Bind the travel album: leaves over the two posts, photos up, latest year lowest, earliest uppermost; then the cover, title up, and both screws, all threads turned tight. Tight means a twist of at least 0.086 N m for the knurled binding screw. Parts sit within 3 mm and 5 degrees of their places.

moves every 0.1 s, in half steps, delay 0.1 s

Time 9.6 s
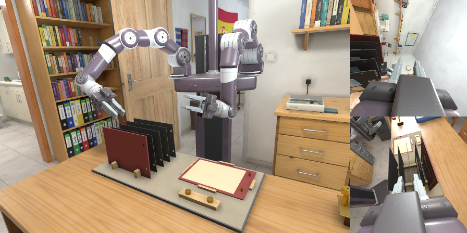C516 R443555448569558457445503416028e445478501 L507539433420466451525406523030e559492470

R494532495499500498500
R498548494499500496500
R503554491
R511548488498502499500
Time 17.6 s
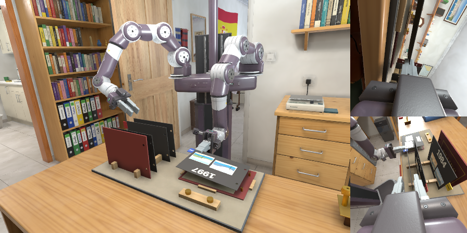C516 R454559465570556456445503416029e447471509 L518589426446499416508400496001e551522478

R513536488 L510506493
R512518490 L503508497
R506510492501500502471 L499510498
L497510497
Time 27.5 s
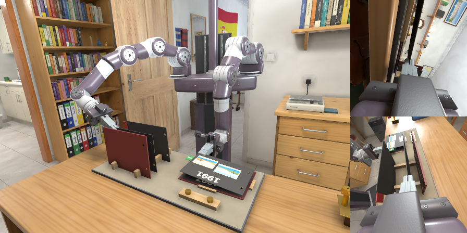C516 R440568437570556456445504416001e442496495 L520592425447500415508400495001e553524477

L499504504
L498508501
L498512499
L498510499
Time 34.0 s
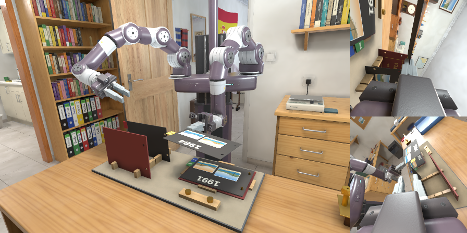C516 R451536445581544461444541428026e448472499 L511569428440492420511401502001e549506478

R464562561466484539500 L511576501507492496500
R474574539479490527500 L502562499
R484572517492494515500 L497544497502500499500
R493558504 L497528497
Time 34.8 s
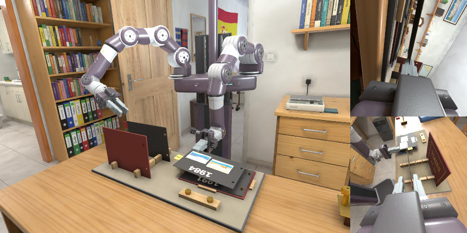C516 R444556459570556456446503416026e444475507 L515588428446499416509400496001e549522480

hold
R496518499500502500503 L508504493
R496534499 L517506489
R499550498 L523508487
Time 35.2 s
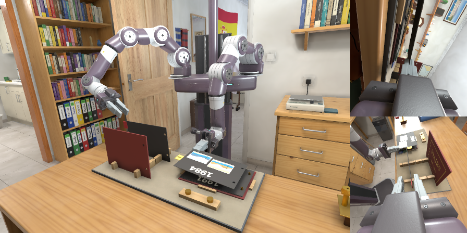C516 R444558460570557456445503417029e444476507 L516589428446499416509400496001e549522480

R502558493499500498500 L521508487
R510550491 L516508489
R515534487 L508506491
R511520488 L503508495
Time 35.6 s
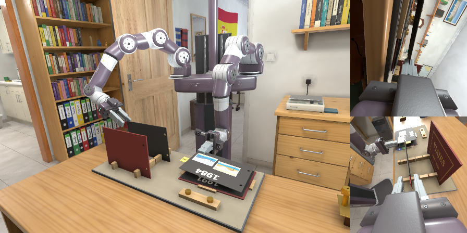C516 R446567459570556456445503417029e442483506 L520590426446499416508400496001e553523477

R504510493501502502471 L499510498
L498510499
R498504499500500500500 L497508497
R497504497 L496506495
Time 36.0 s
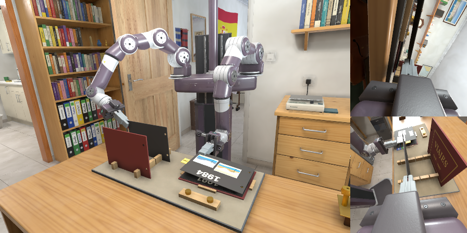C516 R447569458570556455444503417002e443484505 L521591426446499416509400496001e553524477

L494506493
hold
L496504499
L499502502
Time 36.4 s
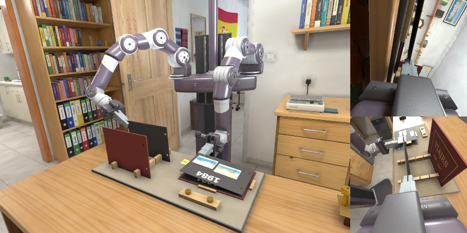C516 R447569458570556456445503417001e443484504 L520592425446499416509400496001e553525477

L499504504
L498506501
L498508499
hold
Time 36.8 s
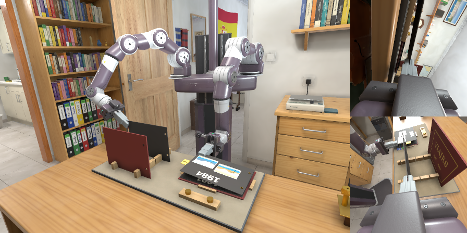C516 R447569458570556456445503417001e443484504 L520592426446499416508400496001e553525477

L498506499
hold
hold
L498502499502500499512
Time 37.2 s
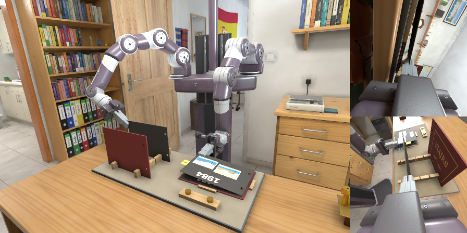C516 R447569458570556456445503417001e443484504 L520592426446499416509400496001e553526477

hold
hold
hold
R495500497
R497486497 L492502500
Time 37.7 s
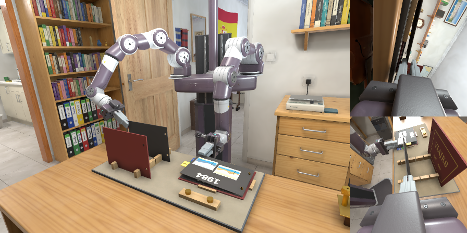C516 R447569458570556456445503417001e443484504 L520592426446499416508400495013e553525477

R499466496 L485500506
R509438489 L473500516
R523416481 L464500525
R544396466 L460488526
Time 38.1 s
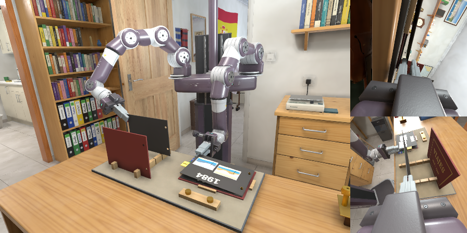C516 R449559456570557456445503417001e445478505 L517592428446499416508400495013e551525479

R564386454 L467470522498500501500
R572384448 L477436513494506502500
R570390448501500496500 L482406503488512503517
R558408450507502490500 L483378499479524506500
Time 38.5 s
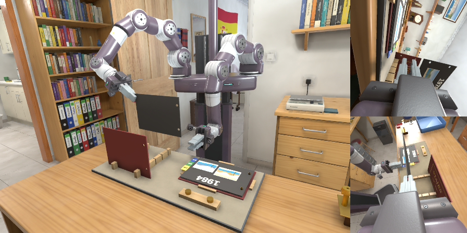C516 R462536447569557455444503417001e458459504 L511582433444497417509400498015e546519483

R545430449517506478500 L484360496472534510500
R527462450526510467500 L484346496467540514500
R513490452534514459500 L486344496465542515500
R504504451538516453500e492520481 L489374497468534512500e549430461
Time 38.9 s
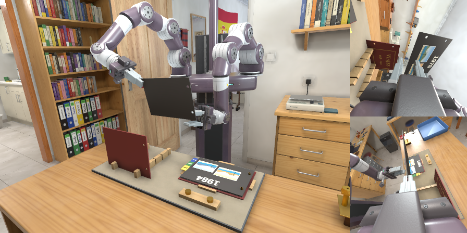C516 R471523438576551459442524422001e465453501 L508552433428477435518403514030e552501476

R504506449540516451500e482550461 L494414500478524509500
R502504449540516451500 L496456499487514506500
R502506451540516453500 L498486499494506502500
R502502451540516453500
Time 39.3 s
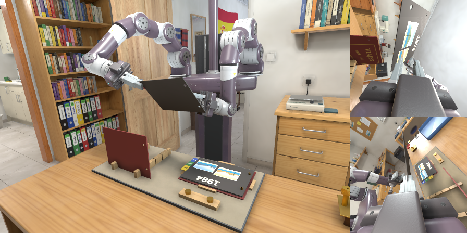C516 R472523428586535463449563442001e459465492 L507536433420466450525406524030e559490471

R502504449540518453500
R500504452537516456500
R500504458533514463500
R498504471520510475500
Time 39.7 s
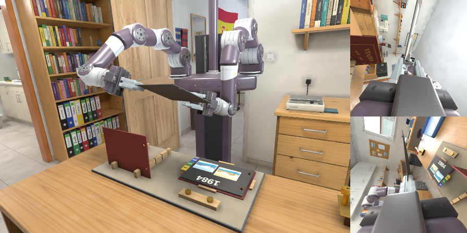C516 R474523419591518461469590468001e457476485 L507536433420466450525406524030e560490471

R497502482511506486500
hold
hold
hold
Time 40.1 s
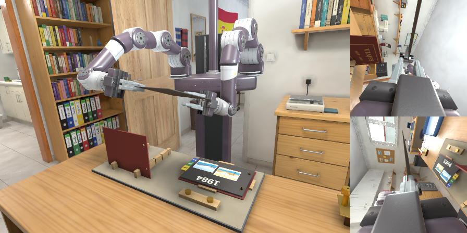C516 R474523416590513459476594476001e456480483 L508536433420466450525406524030e560490471

hold
L486498489
L474492483
L457486475
L449482469
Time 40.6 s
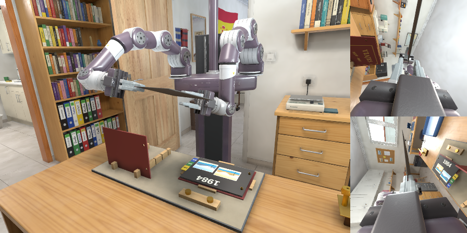C516 R474523416590513459476594476001e456480483 L504535431420465450525406525030e559489471

L454482470
L467488479500500500470
L481496487
hold
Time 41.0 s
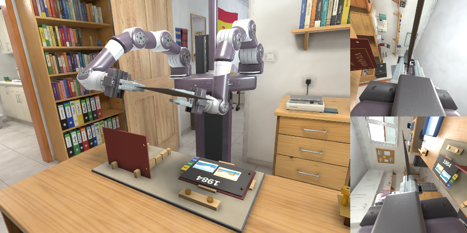C516 R474523416590513459476594476001e456480483 L496531426420465451526407525010e556488472

hold
R497504497499500498525
hold
hold
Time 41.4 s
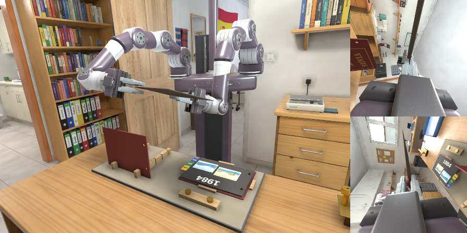C516 R474524416590513459476594476026e456480483 L496531426420465451526407525001e555488472

hold
R494502500
R477500507
R455500515499498502500 L498504499
R432504524489496514500 L502514499504496499500
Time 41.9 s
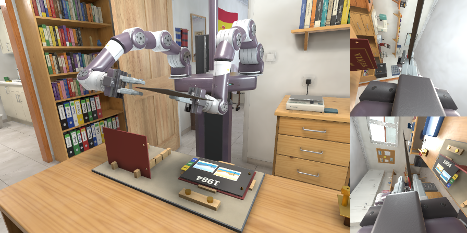C516 R472523417590512459476594476026e455480484 L496531426420465450526406525001e555488472

R419514528478492525500 L508532500507492496500
R422522527467488537500 L523568501515484494500
R431532520459484545500 L538602503522474491500
R436534517455482551500 L549618504526468490500
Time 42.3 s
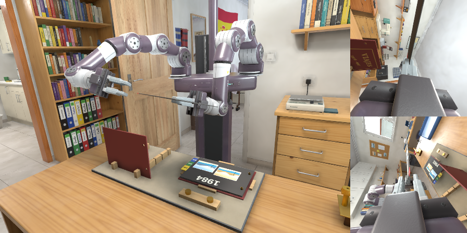C516 R458525423590521461463584461026e449485487 L499538426423470444522405521001e554490472

R434538517455482553500 L549620504528468490500
R432536518455482551500 L550624506528468490500
R432534516456484550500 L550624506526468488500
R433534513456484550500 L539610505521476492500
